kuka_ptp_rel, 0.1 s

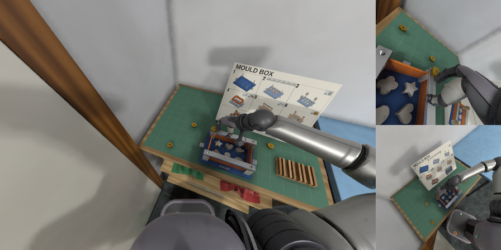R joints 122 78 52 128 -98 -45 14, 431 -165 866, 0 0 -100, 79 62 0, 36, tips 12 15 105, 18 62 105, 5 64 105, -9 34 55. Torso joints 689. Base. Head 0 54. Camera 124 -4 1352, 58 0 -81, 0 -100 0

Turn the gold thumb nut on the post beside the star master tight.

PTP_REL {A1 0.09, A2 -0.38, A3 -0.04, A4 1.66, A5 -1.67, A6 -0.26, A7 2.71}
GRIP(33.8)
